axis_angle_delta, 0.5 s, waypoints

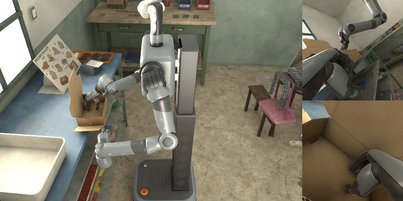R 462 -90 859, 1 1 -100, 100 6 1, 35, tips 16 22 124, 26 73 125, 6 74 125, -15 73 121. L 346 138 819, 14 -71 -69, -14 67 -73, 48, tips 17 -15 124, 26 -79 125, 6 -79 125, -15 -79 121. Base. Camera 38 1290 1981, 3 -79 -61, -100 -2 -2

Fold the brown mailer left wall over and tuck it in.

right position: 0.0 -0.1 -1.6; rotation: -0.43 -0.78 -0.46 0.5; gripper: 3.7; thumb: 0.4 -0.3 0.1; index: 0.0 0.0 0.0; middle: 0.0 -0.1 0.0; ring: 0.0 0.0 0.0
left position: 2.6 -0.2 8.0; rotation: 0.98 0.19 0.02 14.2; gripper: 4.9; index: 0.0 0.0 0.0; middle: 0.0 -0.2 0.0; ring: 0.0 0.0 0.0
base: 0.0 0.0 0.0
